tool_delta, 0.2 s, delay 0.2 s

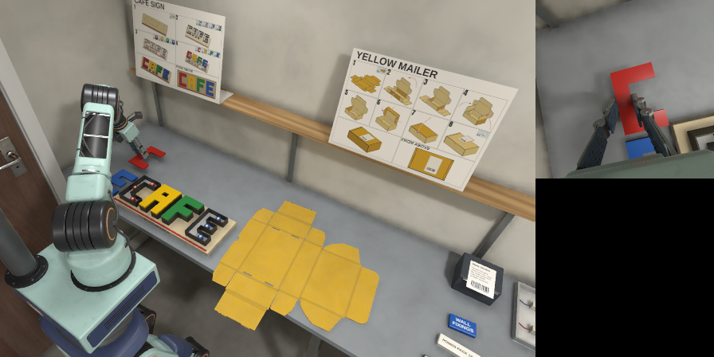R -507 921 1185, 17 94 28, 86 0 -52, 31. Base. Camera 1760, 3 66 75, 100 -5 0

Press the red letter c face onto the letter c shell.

R434563441500499500489 B500500500
